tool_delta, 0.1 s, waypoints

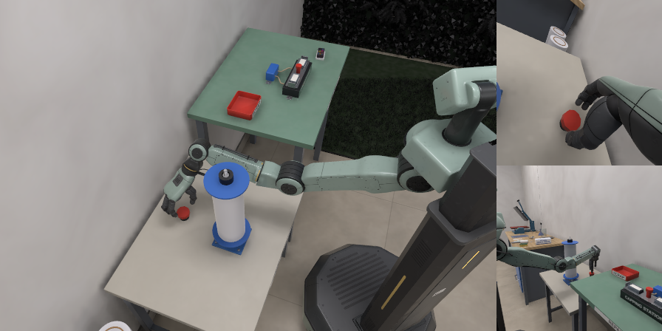R -277 1230 822, 0 100 0, -80 0 -59, 63, tips 19 15 149, 30 97 150, 8 98 150, -13 49 80. Base. Camera 1300, -1 77 64, 100 2 0

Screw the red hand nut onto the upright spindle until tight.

R499504521500499500499t500501500i500499500m500499500r500500499 B499500500
